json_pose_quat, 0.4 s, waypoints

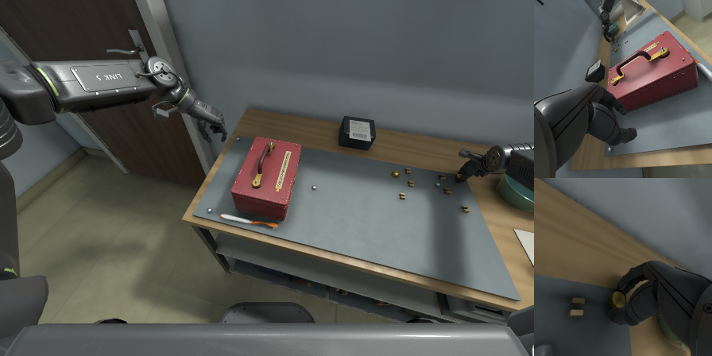R 540 -673 787, 0 0 -100, 71 -71 0, 36, tips 12 15 105, 20 63 105, 5 63 105, -8 34 55, -18 33 50. L 574 152 925, 0 0 -100, -9 100 0, 15, tips 13 -20 104, 13 -59 105, 6 -36 62, -8 -34 55, -18 -33 50. Base. Head 0 52. Camera 129 -1 1307, 61 0 -79, 0 -100 0
{"right": {"position": [0.540, -0.673, 0.787], "rotation": [0.001, 0.924, 0.382, -0.001], "gripper": 0.036, "thumb": [0.012, 0.015, 0.105], "index": [0.020, 0.063, 0.105], "middle": [0.005, 0.063, 0.105], "ring": [-0.008, 0.034, 0.055], "little": [-0.018, 0.033, 0.050]}, "left": {"position": [0.574, 0.152, 0.925], "rotation": [0.001, 0.044, -0.999, -0.001], "gripper": 0.015, "thumb": [0.013, -0.020, 0.104], "index": [0.013, -0.059, 0.105], "middle": [0.006, -0.036, 0.062], "ring": [-0.008, -0.034, 0.055], "little": [-0.018, -0.033, 0.050]}, "base": [0.000, 0.000, 0.000], "head": [-0.001, 0.907]}

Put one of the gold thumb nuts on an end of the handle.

{"right": {"position": [0.540, -0.672, 0.786], "rotation": [0.003, 0.922, 0.388, 0.002], "gripper": 0.023, "thumb": [0.012, 0.022, 0.105], "index": [0.020, 0.058, 0.105], "middle": [0.005, 0.056, 0.105], "little": [-0.017, 0.033, 0.050]}, "left": {"position": [0.575, 0.151, 0.925], "rotation": [0.002, 0.043, -0.999, 0.000]}}
